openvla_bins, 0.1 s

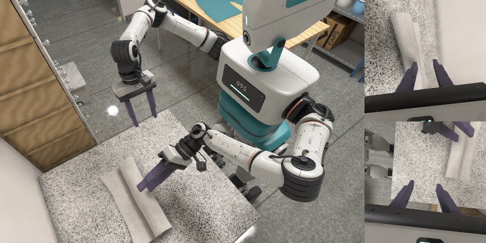R -136 -12 818, 12 72 68, -83 45 -33, 65. L -119 217 749, -71 69 14, -44 -28 -85, 45. Base. Camera 817, 0 -60 -80

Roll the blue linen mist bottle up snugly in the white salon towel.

128 128 128 128 128 128 129 129 130 131 128 128 128 90 128 128 128
